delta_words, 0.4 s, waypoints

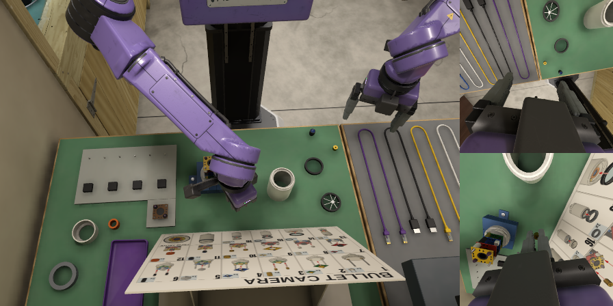R 10 724 257, 1 100 0, 51 -1 -86, 11. L 314 623 413, 0 100 0, -94 0 33, 94. Base. Camera 796, 0 89 46, 100 0 0

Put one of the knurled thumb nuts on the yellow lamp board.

R left 22 up 52 away 53 ccw 53 close 2 L right 0 tipaway 0 B500500500
